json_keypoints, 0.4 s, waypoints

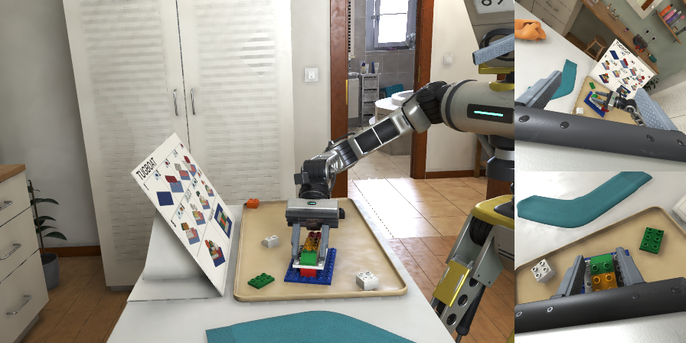R 542 -36 859, 46 64 -62, 81 -58 0, 47. L 360 232 1216, 84 -41 -36, -25 -87 42, 110. Base. Camera 935 713 1263, -35 -90 -26, -93 37 -5
{"right": {"points": [487.5, -113.4, 932.4, 515.1, -16.9, 858.7, 569.2, -55.6, 858.4]}, "left": {"points": [259.7, 281.6, 1258.6, 343.9, 175.3, 1243.4, 376.4, 288.5, 1188.3]}, "base": [0.0, 0.0, 0.000]}

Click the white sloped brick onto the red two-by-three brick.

{"right": {"points": [496.4, -138.3, 961.6, 512.5, -38.0, 887.8, 575.8, -75.4, 887.5]}, "left": {"points": [259.6, 281.9, 1258.5, 343.8, 175.6, 1243.2, 376.4, 288.8, 1188.1]}}
